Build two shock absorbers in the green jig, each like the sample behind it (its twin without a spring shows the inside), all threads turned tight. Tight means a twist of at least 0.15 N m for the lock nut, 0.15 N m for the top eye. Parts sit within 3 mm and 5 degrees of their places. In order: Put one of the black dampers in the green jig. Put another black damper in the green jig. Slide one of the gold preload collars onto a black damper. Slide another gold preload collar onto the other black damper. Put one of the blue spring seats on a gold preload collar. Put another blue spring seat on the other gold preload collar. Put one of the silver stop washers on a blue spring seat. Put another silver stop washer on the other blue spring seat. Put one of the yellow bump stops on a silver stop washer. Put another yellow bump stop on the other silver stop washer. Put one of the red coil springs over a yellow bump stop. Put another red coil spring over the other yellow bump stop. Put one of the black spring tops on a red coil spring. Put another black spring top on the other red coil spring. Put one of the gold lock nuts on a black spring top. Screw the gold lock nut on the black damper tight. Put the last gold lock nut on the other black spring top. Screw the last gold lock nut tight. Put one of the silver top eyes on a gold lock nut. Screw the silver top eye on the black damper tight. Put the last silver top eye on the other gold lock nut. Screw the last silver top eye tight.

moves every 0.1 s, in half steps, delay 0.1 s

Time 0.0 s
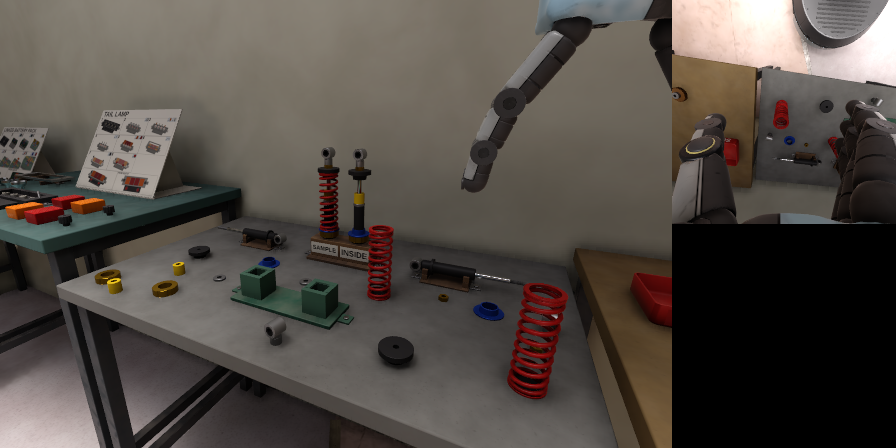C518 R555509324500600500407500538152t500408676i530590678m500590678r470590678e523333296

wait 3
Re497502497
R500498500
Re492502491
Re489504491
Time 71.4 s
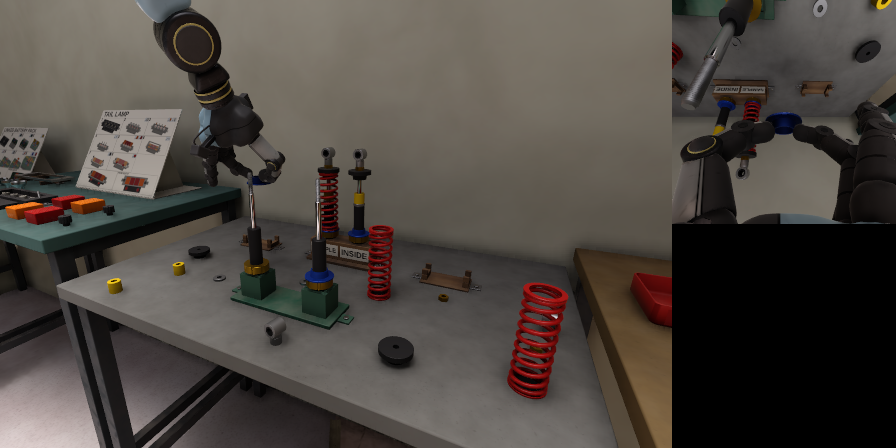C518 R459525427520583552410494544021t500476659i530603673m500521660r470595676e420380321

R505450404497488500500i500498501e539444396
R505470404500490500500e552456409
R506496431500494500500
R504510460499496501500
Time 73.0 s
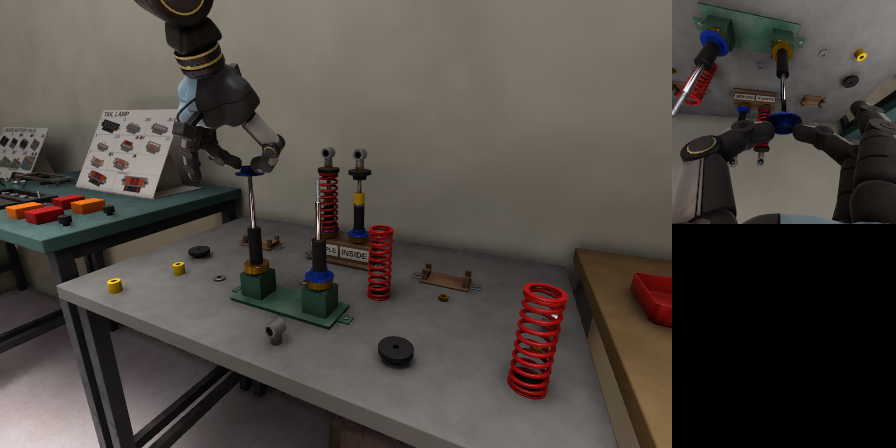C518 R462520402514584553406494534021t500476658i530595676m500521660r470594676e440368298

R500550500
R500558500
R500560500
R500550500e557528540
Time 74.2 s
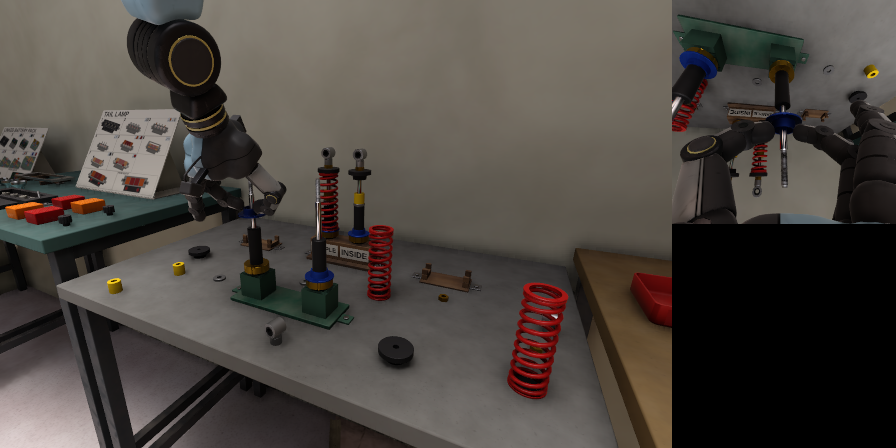C518 R462538402514583554406494533021t500476658i530595676m500521660r470595676e457377314

R501520501
R501524501
R501520499
R500518497
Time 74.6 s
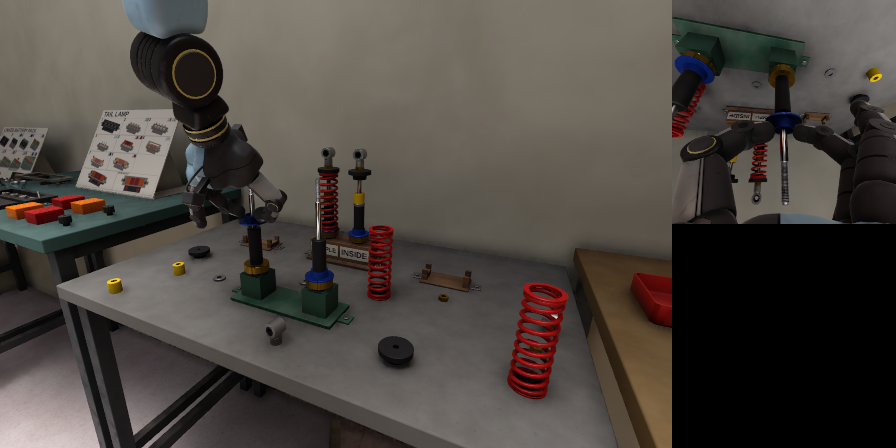C518 R462542402514583554406494533021t500476658i530595676m500521660r470595676e460379317

R500516500
R501514501
R500514500
R499524499
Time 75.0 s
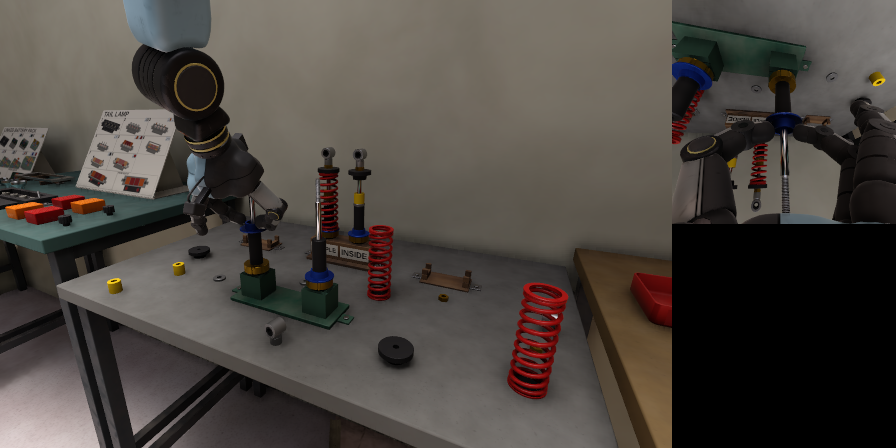C518 R462546402514583554406494533021t500476658i530595676m500521660r470595676e462382320

R500532500e528526526
R500540500e542534529
R500542500e542536532
R500542500
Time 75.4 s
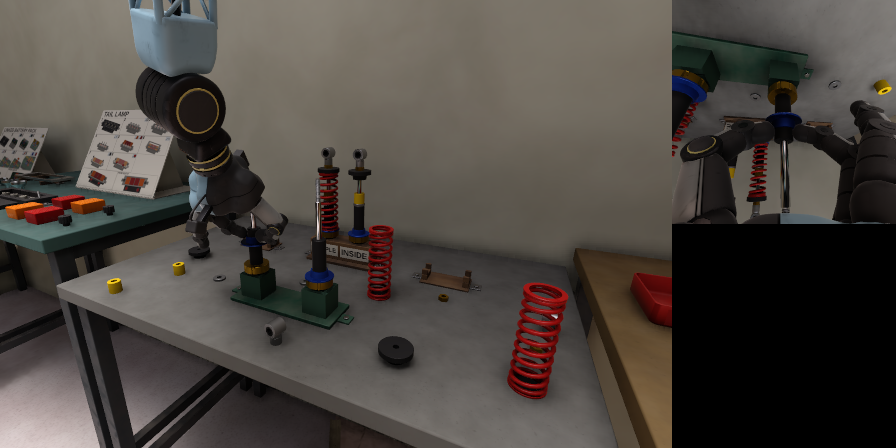C518 R462553402514583553406495533021t500476658i530595676m500521660r470595676e468387325

R500540500
R500532500
R500522500
hold
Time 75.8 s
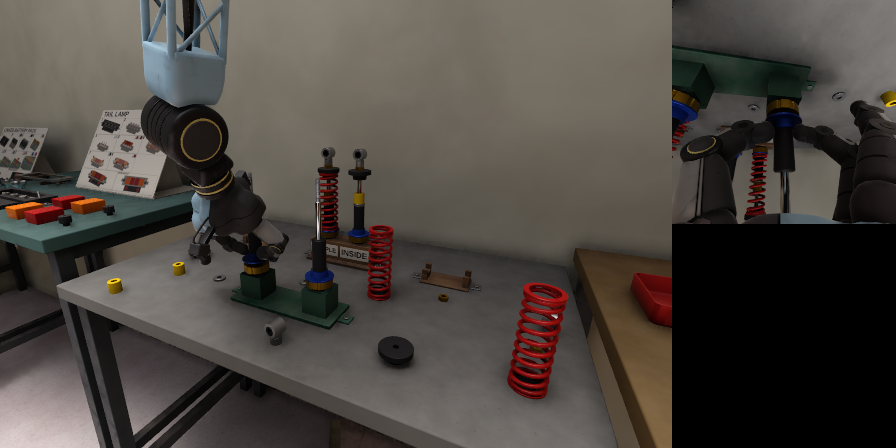C518 R462561402514583554406495533021t500476658i530595676m500521660r470595676e473394332

hold
R500500500
hold
hold
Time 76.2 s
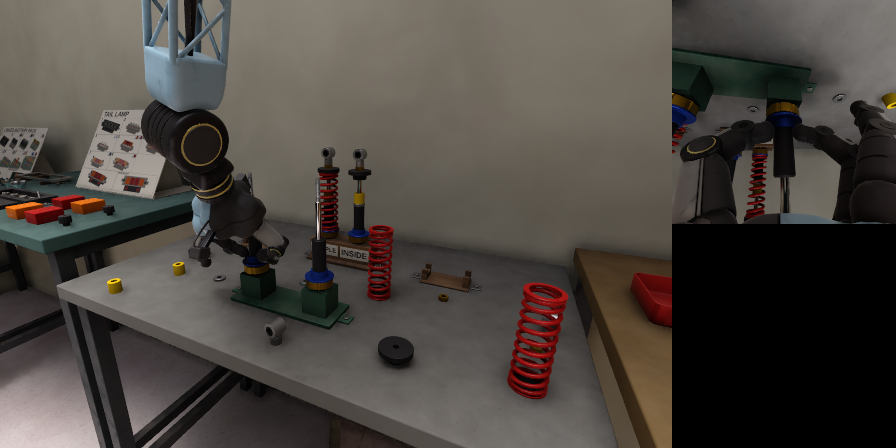C518 R462562402514583554406495533021t500476658i530595676m500521660r470595676e474395333

hold
R501500499500498500500t500503499m500496498
R501500499500496500500t500500499m500499500e517502495
R500500500500496500500t500499500m500501500e517504495
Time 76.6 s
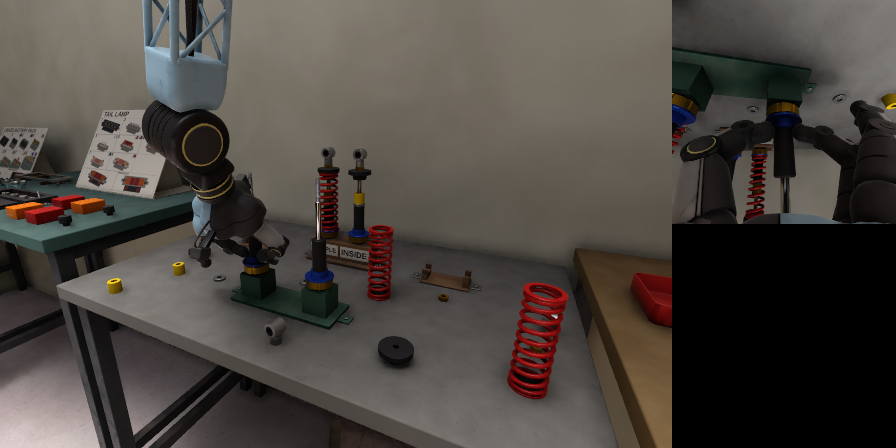C518 R462562402514583554406495532021t500476659i530595676m500521660r470595676e475395333

R499498499e509500495
R493488484500502500500t500497500i500508496m500503500r500509496e506490486
R492476469500506500500t500496500i500513493m500505500r500513493
R492472463t500494500i500517490m500506500r500519489
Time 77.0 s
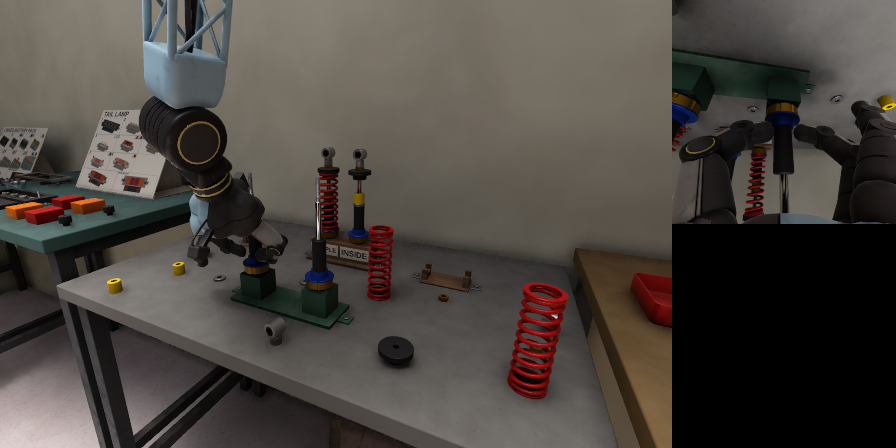C518 R461560400514583554406495532025t500475658i530599674m500523660r470599674e477395331

R490474466499502501500i500516490r500518488
R487480471496508501500i500514490r500515489
R482486481494514503500i500511491r500510492
R474496502491520503500i500508494r500507495
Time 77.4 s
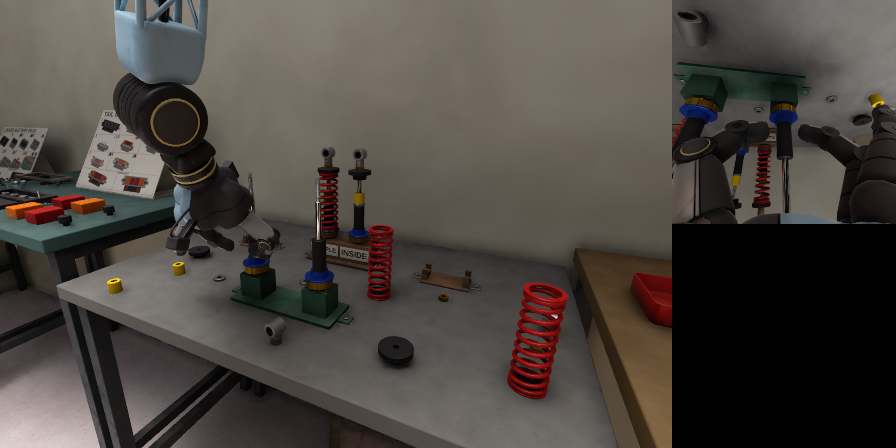C518 R459555393516584552407494537034t500470658i530618663m500528660r470619661e474389325

R474502519487526504500i500505496
R472504529486528505500t500501500
R475504529489528505500t500501500
R482506528489526505500
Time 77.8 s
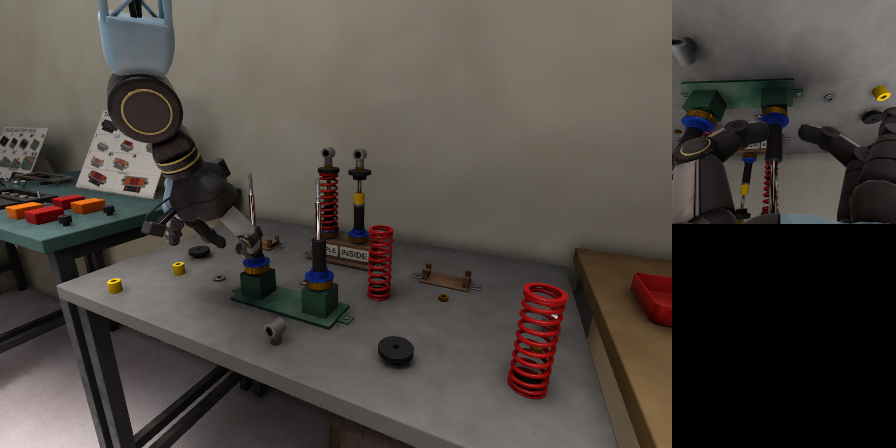C518 R453555397521589541416495554035t500470658i530624657m500528660r470625657e460387328

R485508525490524507500m500499500
R484508526491524505500e484514521
R485508525491526505500e514522523
R485514531488534511500e546534531
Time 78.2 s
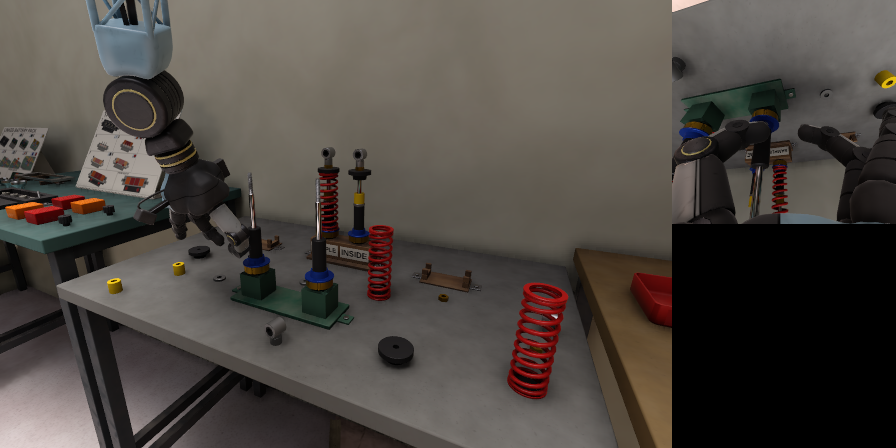C518 R449557402524592531428496569034t500470658i530624657m500527660r470624657e451389333

R481516538487540515500e571548537
R478520540485544517500e574558540
R475526546487552521500e561566544
R470532553487560527500
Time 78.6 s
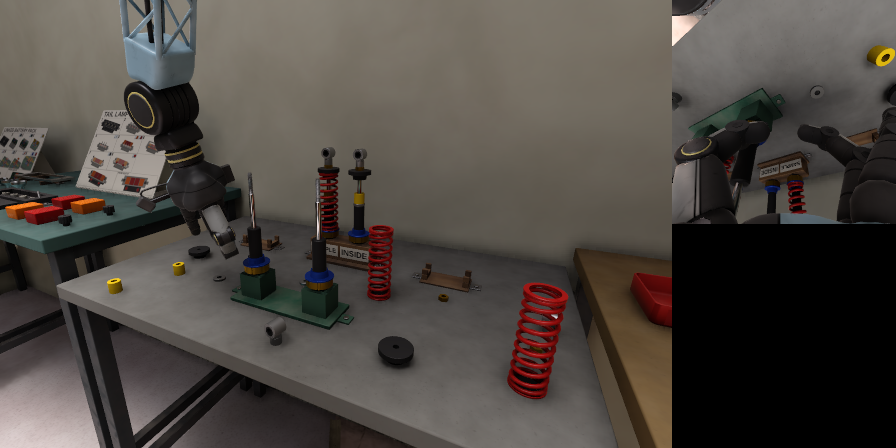C518 R445561410520597514453497588034t500470658i530624657m500527660r470624657e463398341

R469540557488562528500
R469544554492556527500
R476540539497542520500
R485532522500526514500
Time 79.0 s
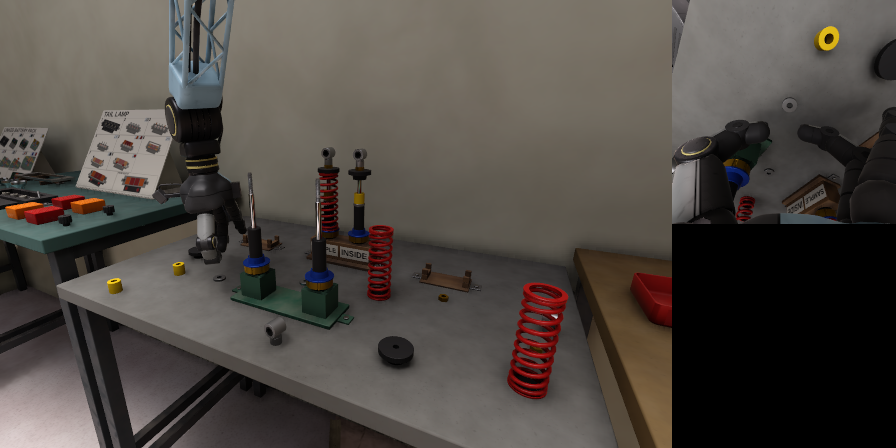C518 R437570421505600500495500600033t500470658i530624657m500527660r470624657e472414351

R494518508501512507500
hold
hold
hold
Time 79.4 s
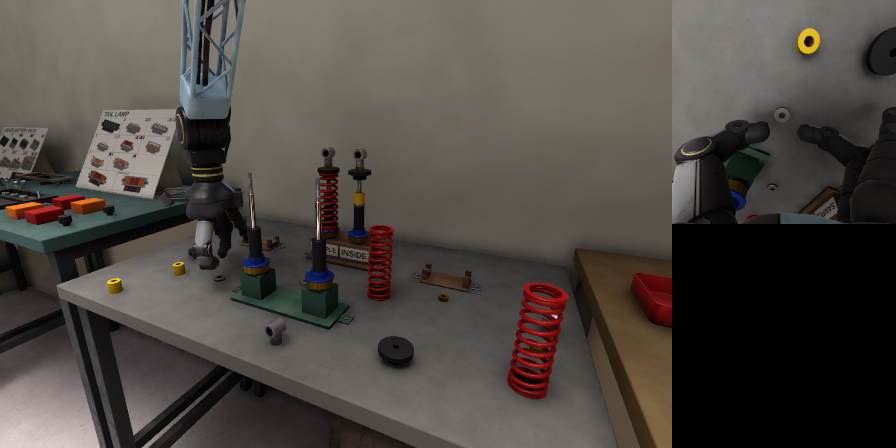C518 R436573423500600500504500600033t500470658i530624657m500527660r470624657e474420354

R501522499
R502544496e504528516
R500550497
R501538499t500502500m500498500
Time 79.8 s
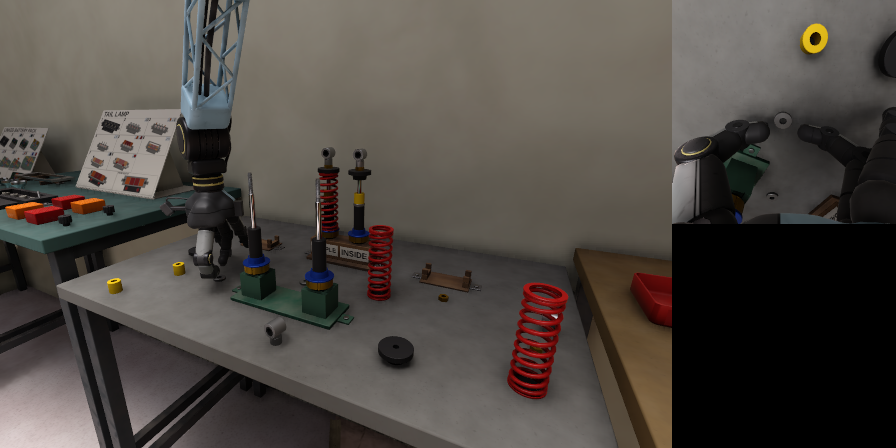C518 R436579422500600500503500600033t500470658i530624657m500527660r470624657e474422356

R499522499t500505500m500495500
R500510500t500508500m500491500
Rt500511500m500489500
Rt500509500m500495500
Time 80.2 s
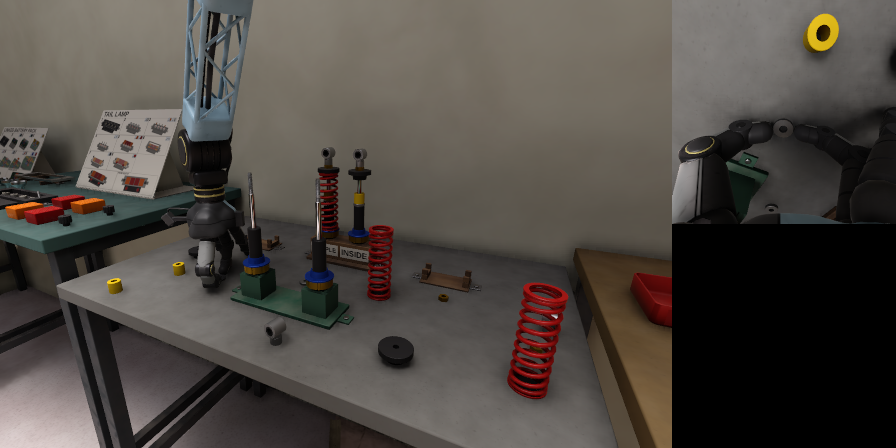C518 R436583422500600500503500600022t500475658i530624657m500521660r470624657e473426358

Rt500497499m500499499
Rt500498498i500497502m500495497r500499501
Ri500493506m500494497r500496504
Rt500502499i500492506m500494498r500494505
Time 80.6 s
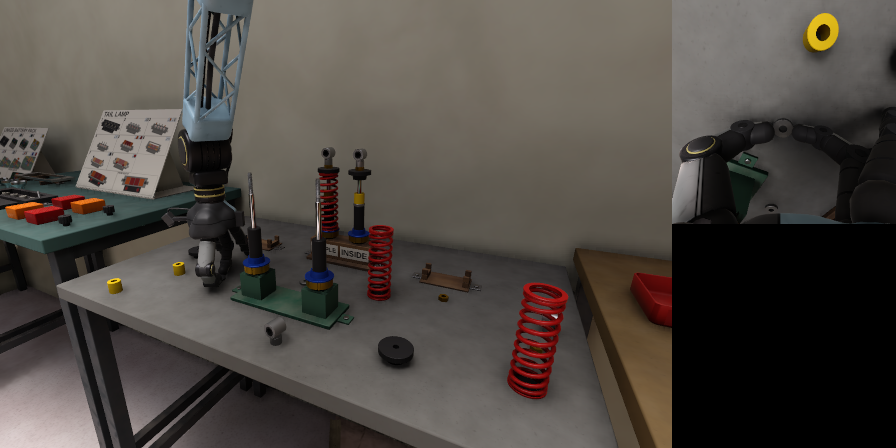C518 R436583423500600500503500600020t500476657i530622659m500519660r470624658e473426358

Ri500493505r500494505
R500498500i500492506r500495504
R501492499i500494504r500495504
R500476497t500504499i500495504m500495499r500495504
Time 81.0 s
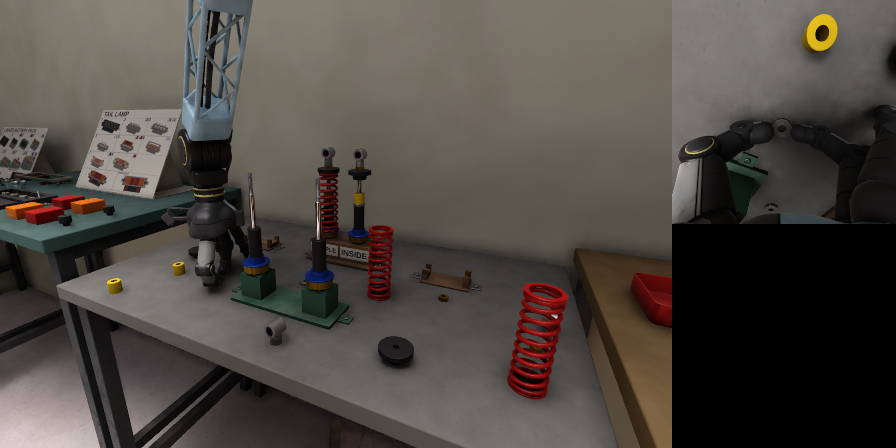C518 R436583423500600501503499600019t500475658i530616664m500518659r470618663e473426358

R502454496i500494504m500494498r500495503
R504426490t500505498i500494504m500493497r500496503
R509402483t500506498i500492505m500492497r500495503e518436450
R512392475t500506497i500492505m500491496r500493505
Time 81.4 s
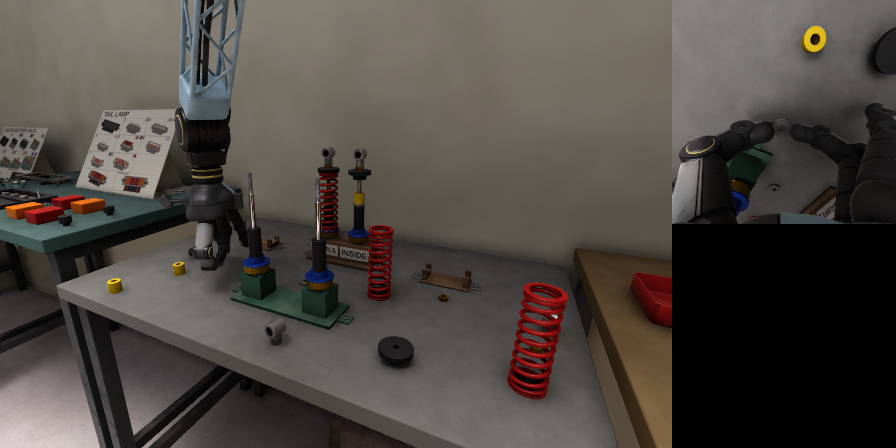C518 R437571421500600501503499600019t500476658i530609669m500518660r470612667e474419353

R513392471499500501500t500507497i500492505
R516394468i500492504m500490495r500494504
R522394462e517432425
R529398458i500495502r500498501e519436421
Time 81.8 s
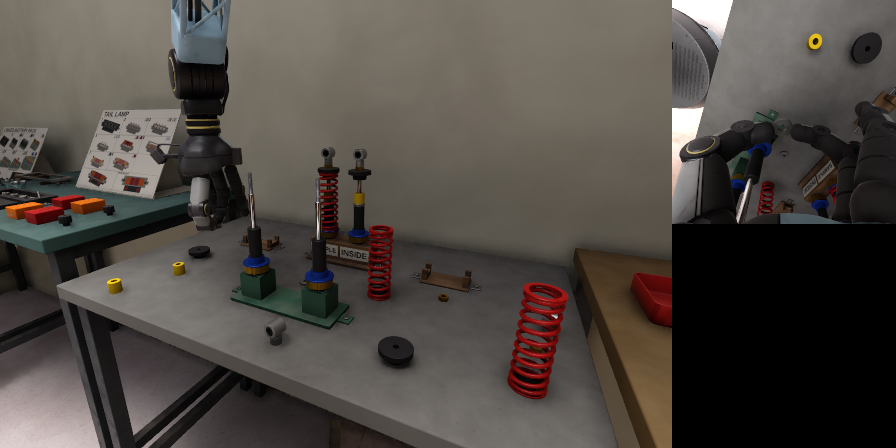C518 R440548415500600501503499600018t500476658i530599674m500518661r470605672e477403339

R535402456e513438418
R539406451e511440415
R549412448i500498501r500498501e511444413
R562424444e512450411
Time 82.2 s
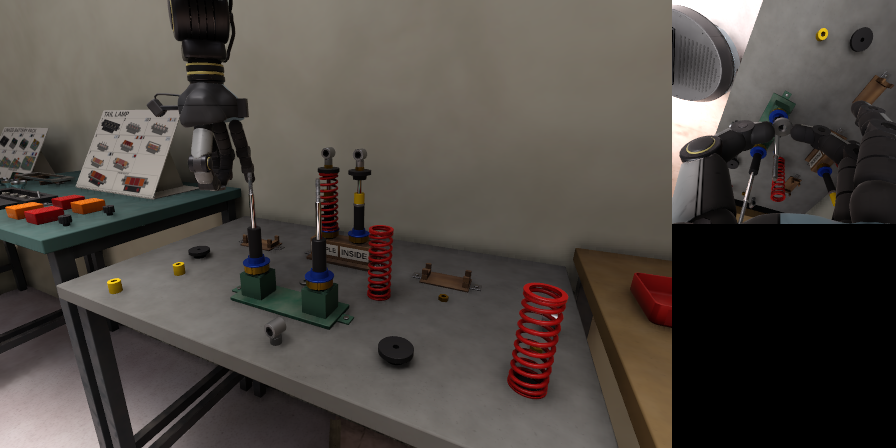C518 R448527405500600501503499600018t500476658i530596676m500518661r470603673e480388321

R574438444e512458414
R588458447e516470424
R599476450r500498501e521480435
R607490462e530492453
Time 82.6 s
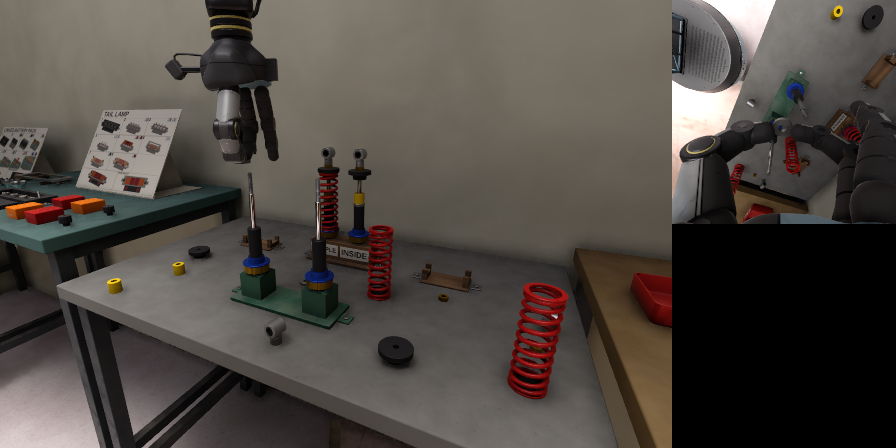C518 R464515393500600501503499600018t500476658i530595676m500518661r470602674e482379302

R608500472e535502467
R606506487e539512480
R599506497499498499500e540518490
R575504503
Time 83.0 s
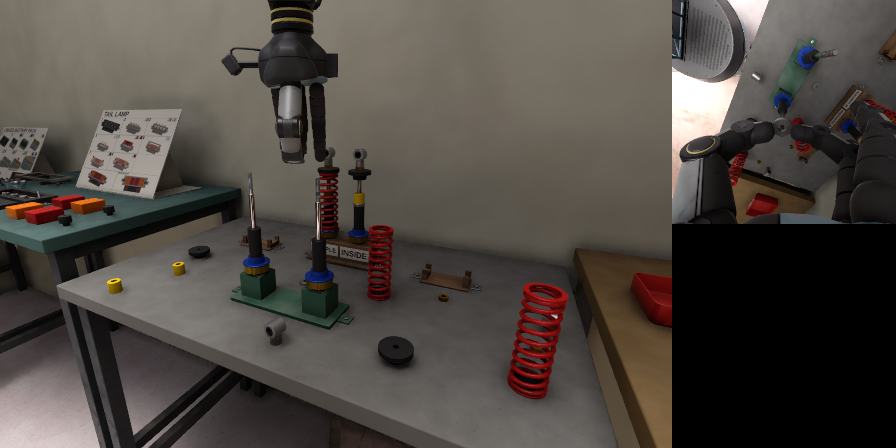C518 R487515388499600500503500600018t500476658i530594676m500518661r470600674e489379294

R547506505
R521504505
hold
hold
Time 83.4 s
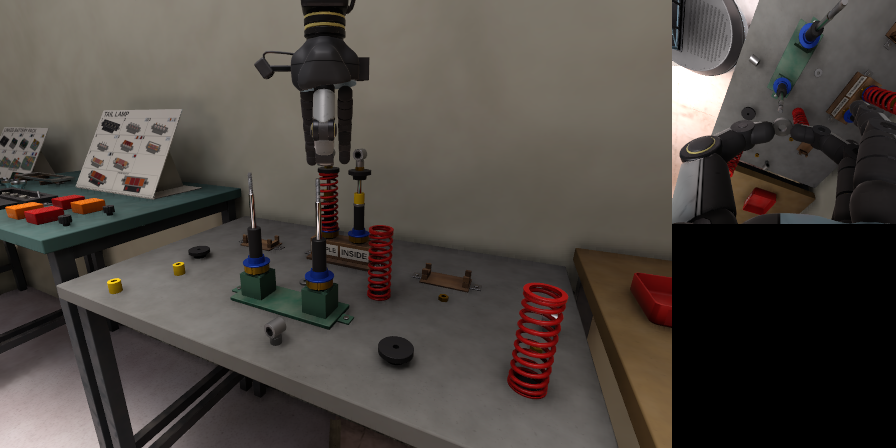C518 R496516389499600500502500600018t500476658i530594676m500518661r470600674e495381293

hold
R486510497503500497500
R475520494506500494500
R479522495
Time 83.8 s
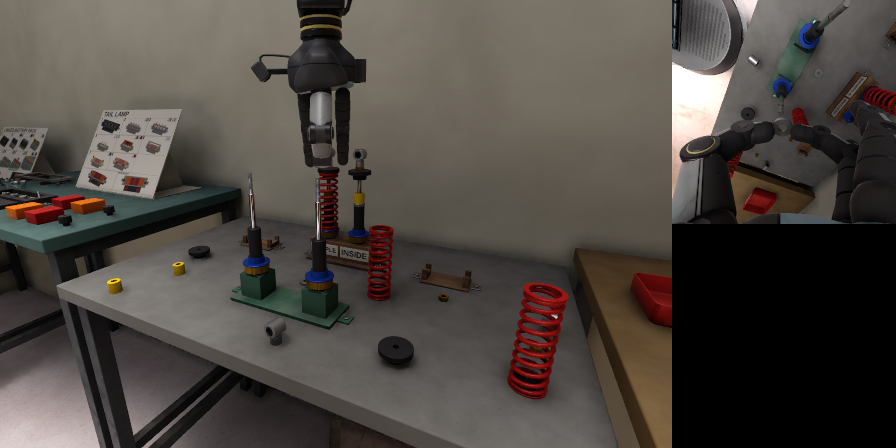C518 R495517388501600501502499600018t500476658i530594676m500518661r470600674e494381294

R492522497
R501522499
R500522500
R497534500
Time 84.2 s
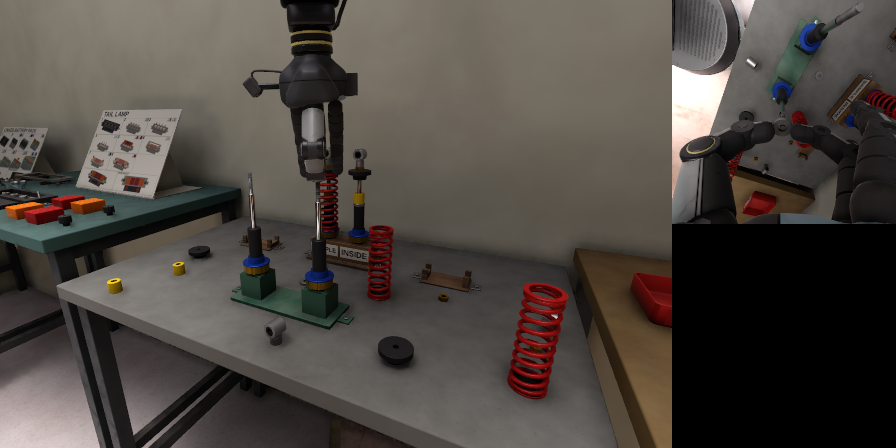C518 R493522388502600503502497600018t500476658i530594676m500518661r470600674e493381295

R500550500
R500556500e522524526
R500554500
R499562499
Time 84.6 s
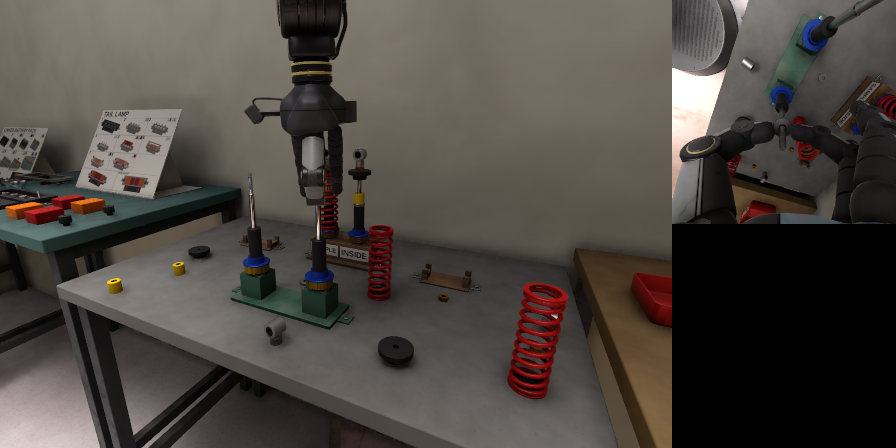C518 R493533388502600502502498600018t500476658i530594676m500518660r470600674e496385300

R499570501
R499558501
R500534497
R500512497
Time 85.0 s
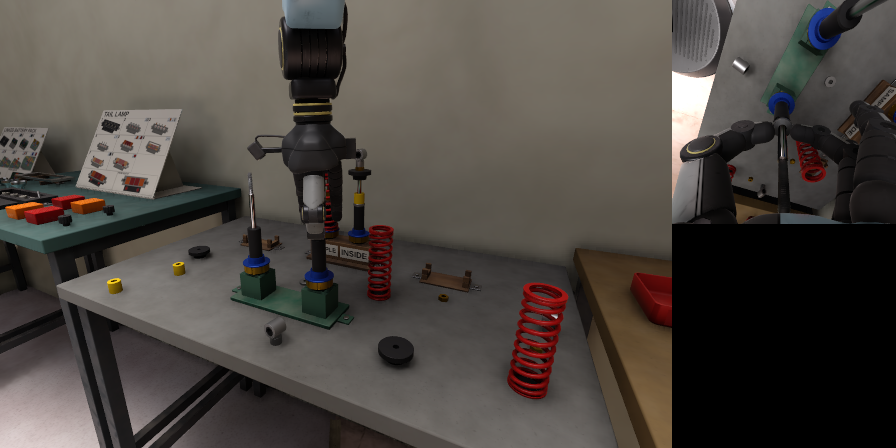C518 R493546388502600502502498600018t500476658i530594676m500518660r470600674e499391308

hold
hold
hold
R500500500501498501500t500503499m500495498
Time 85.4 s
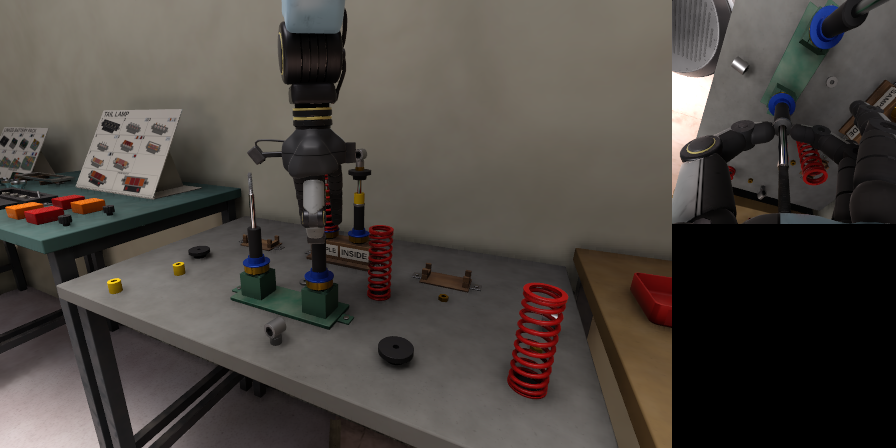C518 R493546388502600503502497600018t500476658i530594676m500518660r470600674e499392309

R500500500501496501500t500499500m500499500
R500500500500496500500m500501500
R500498500t500499500
R500486500500502500500t500498500i500502499m500502500r500502499
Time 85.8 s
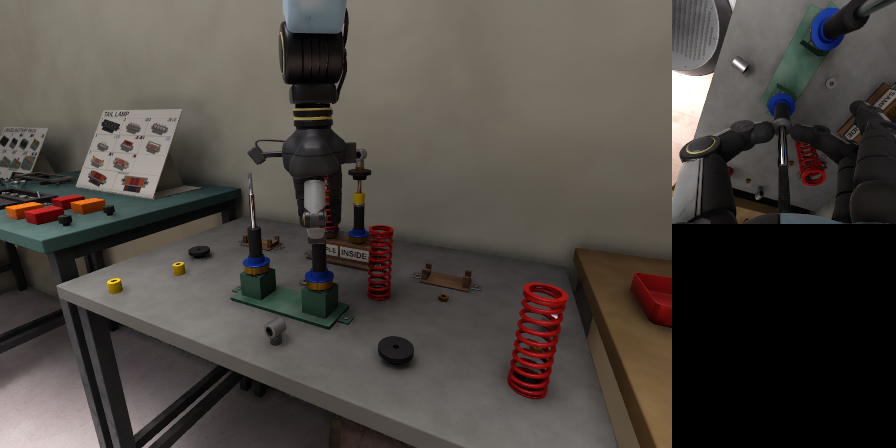C518 R493546388502600503500497600019t500476658i530594676m500518661r470600674e500392309

R501474499500504500500t500498500i500506497m500504500r500504497
R510476502t500495500i500516491m500507500r500514491
R521486508500494500500i500517491m500507500r500515490
R539500524500482500500t500497500i500516490r500516489e538526500
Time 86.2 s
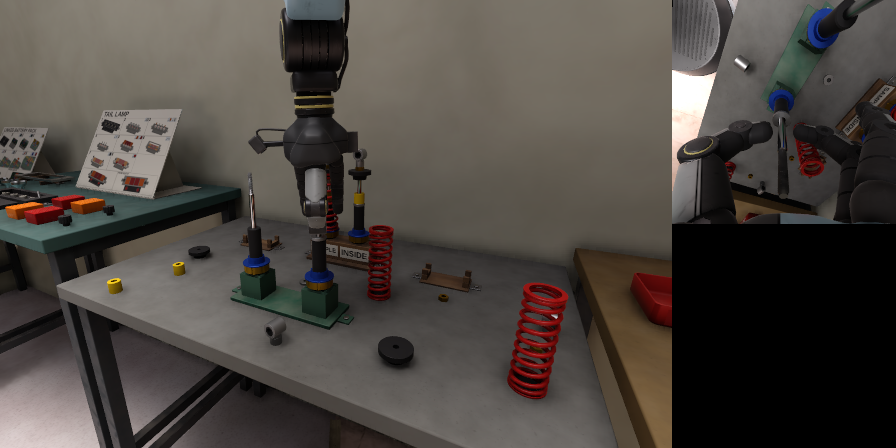C518 R494542388502600503501497600027t500473658i530604671m500523661r470608669e499390306

R551512542499470501500t500501500i500514490m500500499r500512491
R545528562497460500500t500499500i500511491m500502500r500508493
R526542574499450499500i500508493m500502500r500505496
R495554576499442499500i500505496m500502500
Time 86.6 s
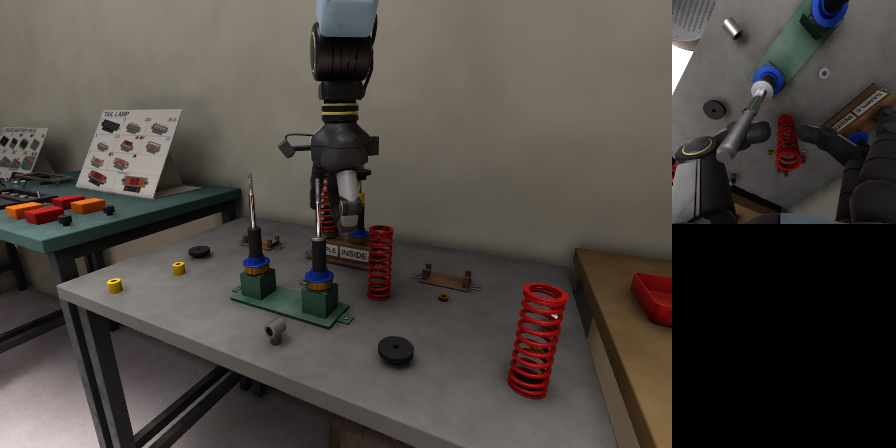C518 R503546399501600502476498597031t500472658i530621660m500526660r470622659e509399309

R471562574500438500500r500505496
R446568565500436500500r500503497e517580567
R431570552499436499500e505574567
R431566535500446497500e496560559
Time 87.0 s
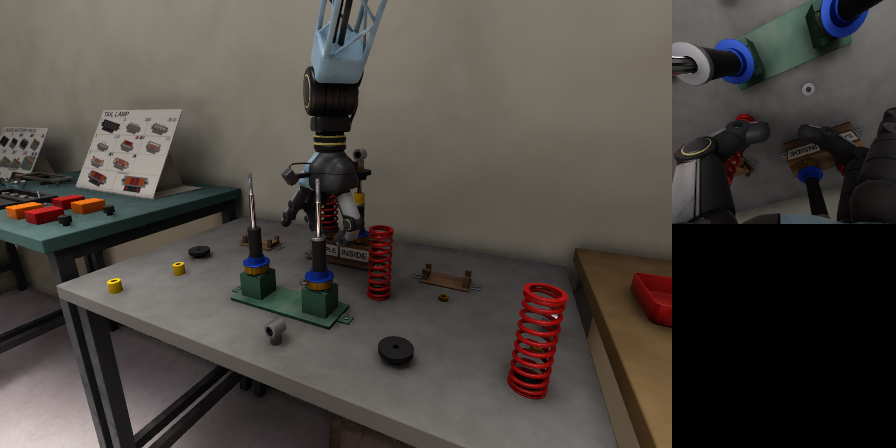C518 R496560413499600500435499576033t500471658i530625657m500527660r470624657e515416323

R439560525501458499500e489546549
R456548512501472499500e491534534
R474534505500484500500e495524521
R490516501
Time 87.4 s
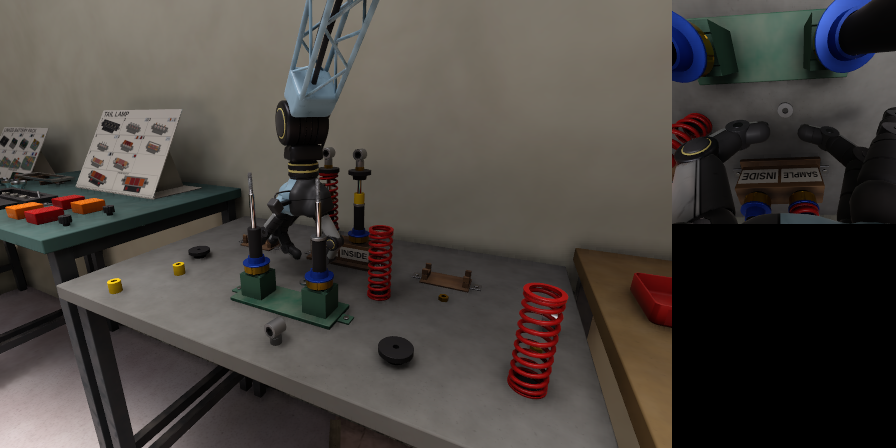C518 R484572418501600500416501554033t500471658i530625657m500527660r470625657e514428334

hold
hold
hold
R502524496
R502546493501500501500
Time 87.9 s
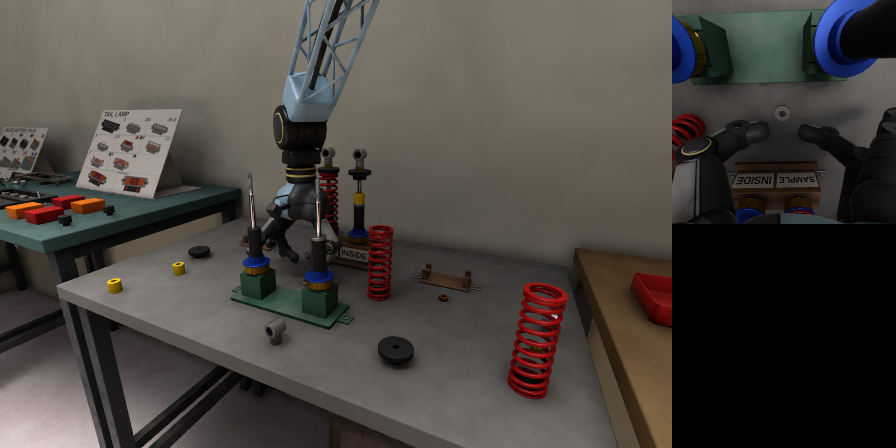C518 R484573418500600500415500553033t500471658i530625657m500527660r470625657e513429335

R500550494
R499538499t500502500m500498500
R499522499t500505500m500495500
R500510500t500509500m500491500
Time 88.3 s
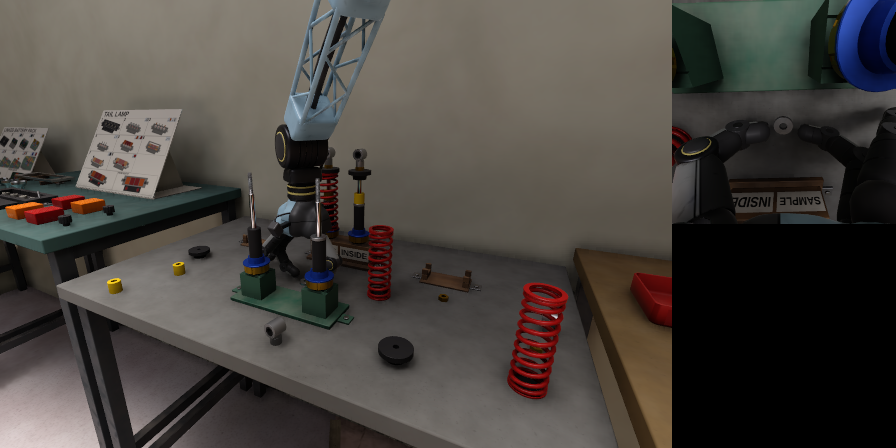C518 R484582417500600500415500553033t500471658i530625657m500527660r470625657e514434338

Rt500511500m500489500
Rt500500499m500498499r500499501
Rt500500499i500497503m500497498r500495504
Ri500495505r500493506
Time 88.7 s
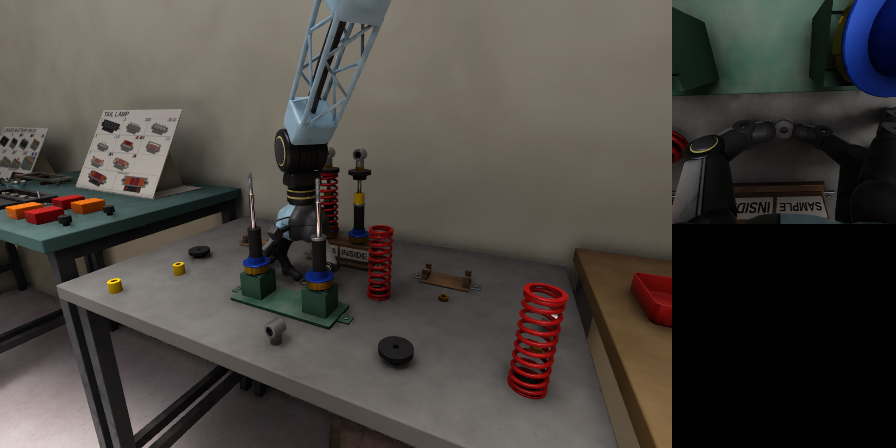C518 R484583417500600500415500553020t500477658i530625657m500521661r470625657e514435338

Rt500502499i500494505m500496498r500492506
Ri500494505m500496499r500492506
Rr500492506
R503500500t500503499
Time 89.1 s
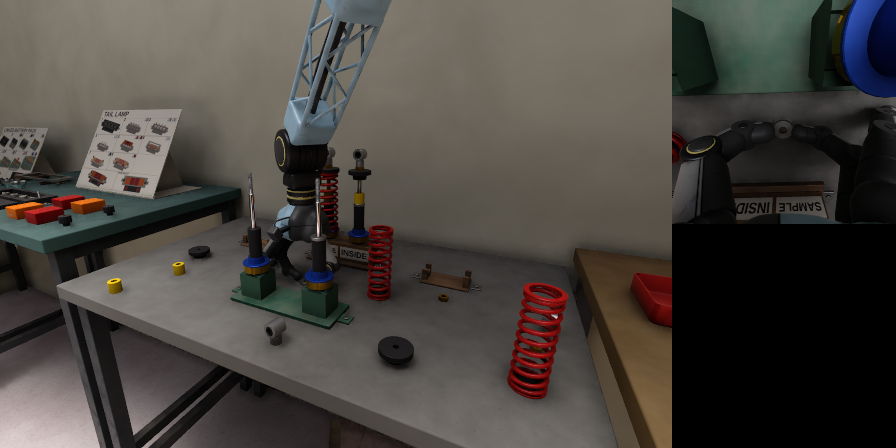C518 R484583417499600501415499553019t500477657i530618663m500519659r470617663e514435338

R501494499m500496499r500494505
R501478499t500504499i500499501r500493504
R500458497i500498501m500494498r500494504e498474486
R494430497499504499500t500505498i500498501m500493497r500495503e496458476
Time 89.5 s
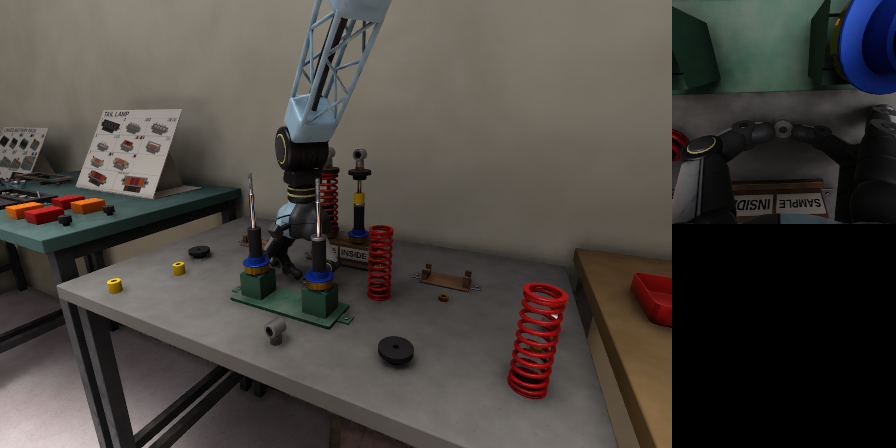C518 R484581417499600501415499553018t500477658i530615665m500519660r470611667e514433337

R490408496499506499500i500497502m500492497r500493504e491442467
R486396494500506500500t500506497i500493505m500491496r500492504e487434463
R486394491500506500500i500492505r500492504e484434460
R485394490500508500500r500493504e481434460
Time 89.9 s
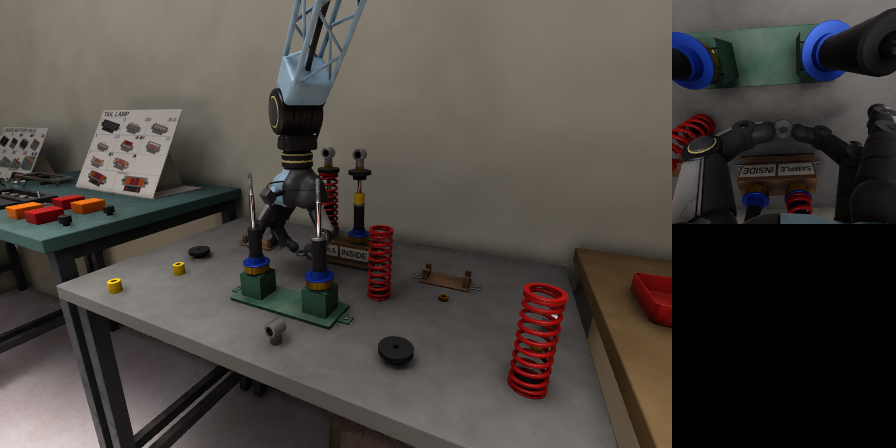C518 R482563416500600501417499556018t500477658i530612668m500519660r470603672e512422331

R478396488499508501500i500496503r500495503e478436460
R472398485499508501500i500495503r500496502e477440461
R471400484497510500500e473442460
R462402481497510500500i500501499e468442461
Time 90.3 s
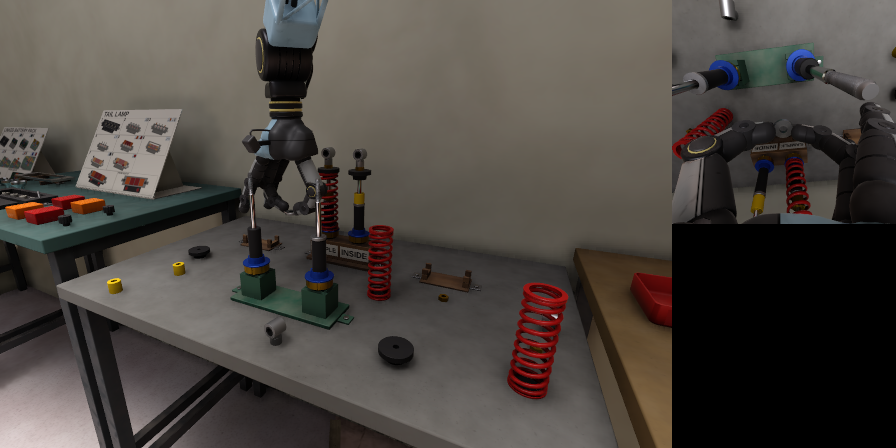C518 R477540413500600501420499561018t500477658i530605672m500519660r470596676e508407321

R455408476499508501500i500500499r500499500e466442461
R454420475i500499500e467448462
R455436476500504500500i500496502e471460470
R467462482i500495502e481476483
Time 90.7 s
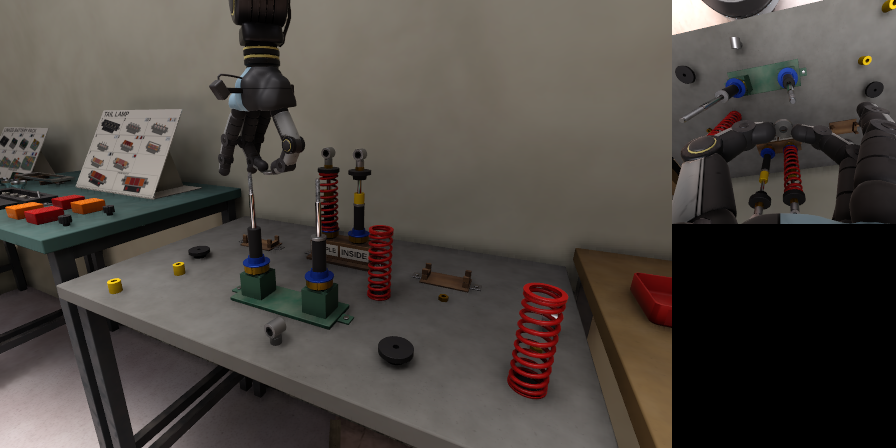C518 R468521409500600501424499565018t500477658i530602673m500519660r470594676e500394313

R482486490e492490494
R494498497e497498500
Ri500497501
R500500500
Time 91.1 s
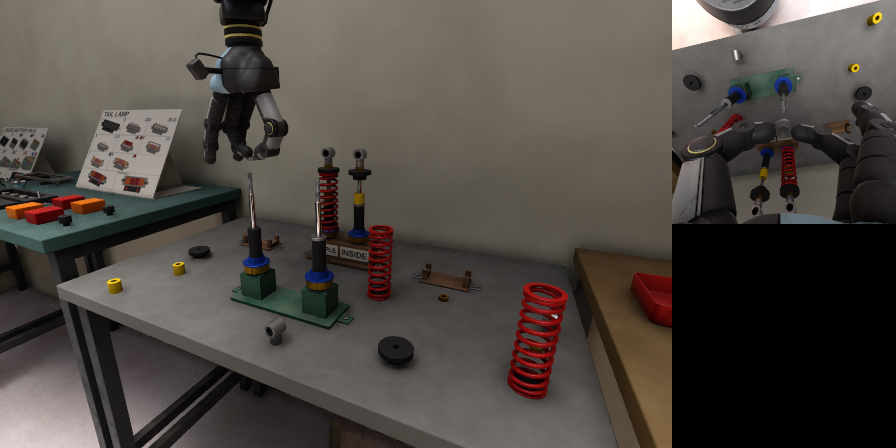C518 R463516406500600501425500566018t500477658i530596675m500519660r470594676e497391310

hold
hold
hold
R492510488500500503500
R486520480500500506500
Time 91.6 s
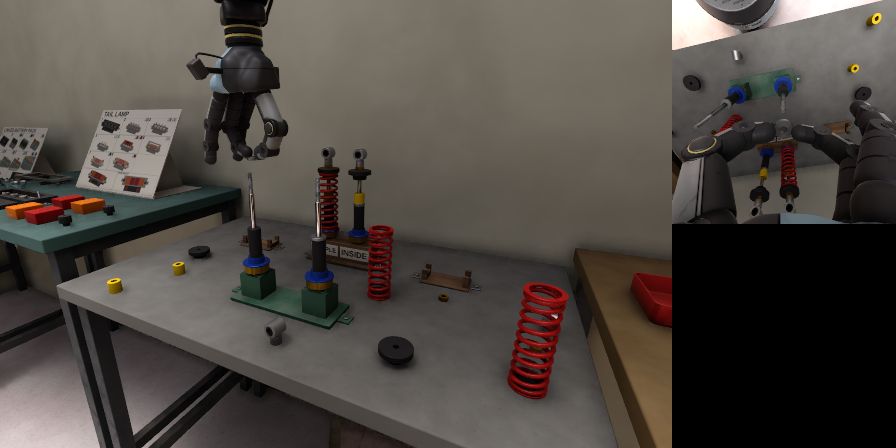C518 R463516406500600501425499566018t500477658i530595676m500519660r470594676e497391310

R489524483501500504500
R496522493
R499522499
R500522500
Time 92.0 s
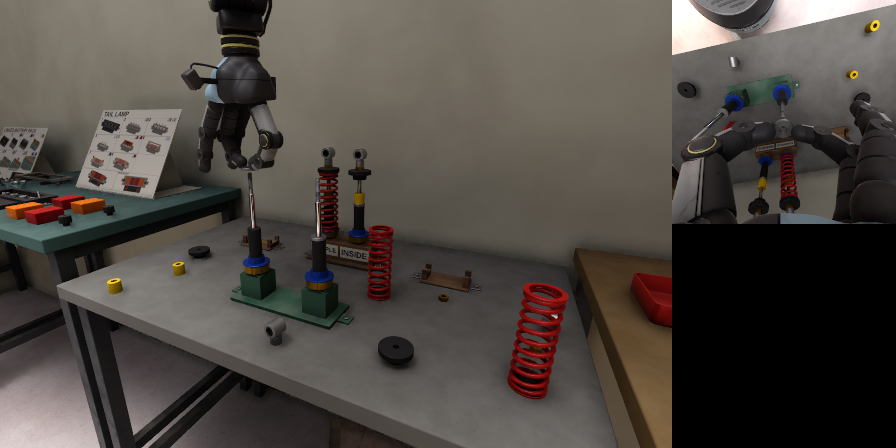C518 R461520403498600501425497566018t500477658i530595676m500519660r470594676e498391310

R500536500
R500550500
R500554500
R500552500e512526524
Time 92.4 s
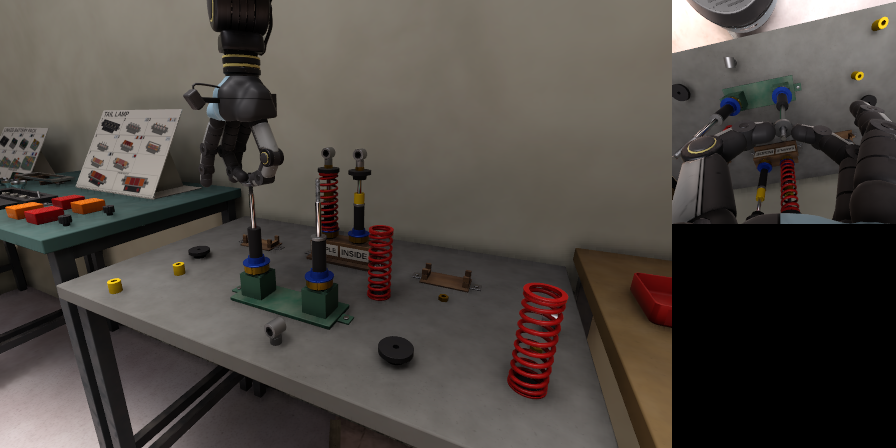C518 R461528403498600501425497566018t500477658i530595676m500519660r470594676e499394313

R499562499
R499572499
R500556500
R500532500
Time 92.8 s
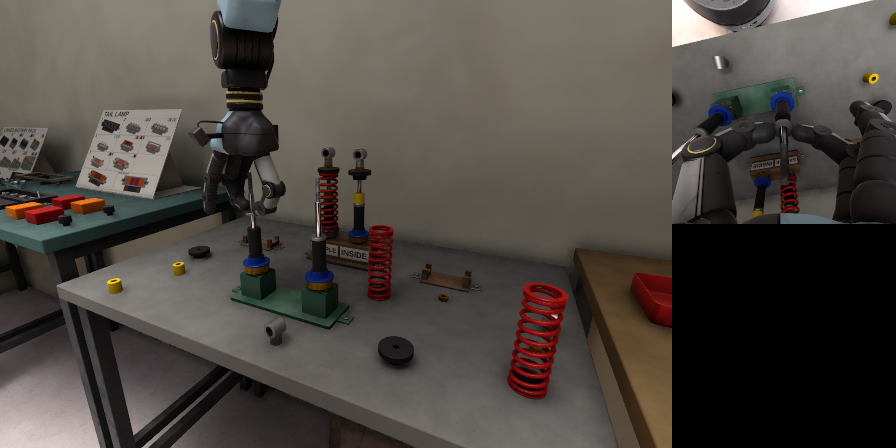C518 R461542403497600501425497566018t500477658i530594676m500519660r470594676e501401320

R499514499
hold
hold
hold
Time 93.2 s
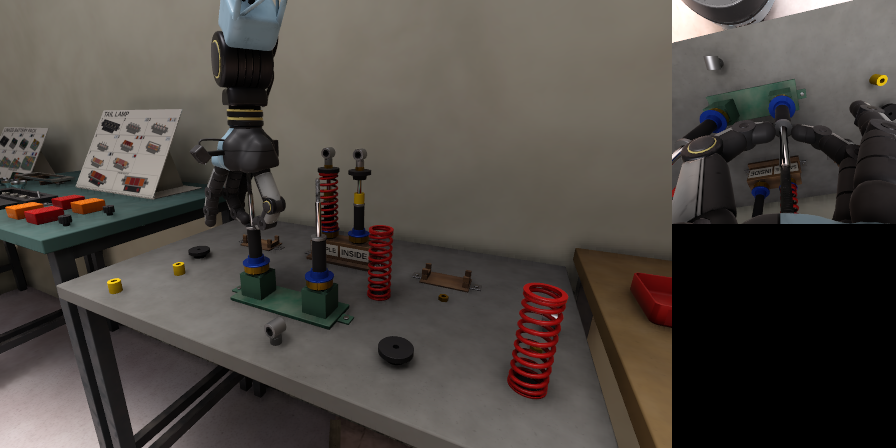C518 R461547403498600501425497566018t500477658i530594676m500519660r470594676e501403323

R500498500500498500500t500503499m500495498
R500498500500496500500t500500499m500499500
R500500500500496500500t500499500m500501500
R500498500
